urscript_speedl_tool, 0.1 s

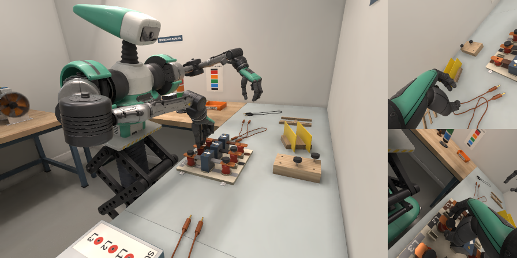R 3 347 753, -1 100 -2, 28 2 96, 34, tips 15 22 124, 24 71 125, 6 71 125, -10 40 66, -22 39 60. L 252 224 959, 0 100 0, -66 0 75, 32, tips 15 -24 125, 23 -70 125, 6 -70 125, -10 -40 66, -22 -39 59. Base. Camera 1216, -2 36 93, 100 6 0

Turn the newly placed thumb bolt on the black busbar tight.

speedl(in_tool([0.002, 0.046, 0.010, 0.28, -0.03, -0.25]), a=5) # right
rq_move(165) # right
set_thumb([0.000, 0.000, 0.000]) # right
set_index([0.000, 0.000, 0.000]) # right
set_middle([0.000, 0.000, 0.000]) # right
set_ring([0.000, 0.000, 0.000]) # right
set_little([0.000, 0.000, 0.000]) # right
speedl(in_tool([0.000, 0.000, 0.000, 0.00, 0.00, 0.00]), a=5) # left
rq_move(173) # left
set_thumb([0.000, 0.000, 0.000]) # left
set_index([0.000, 0.000, 0.000]) # left
set_middle([0.000, 0.000, 0.000]) # left
set_ring([0.000, 0.000, 0.000]) # left
set_little([0.000, 0.000, 0.000]) # left
set_base([0.000, 0.000, 0.00])
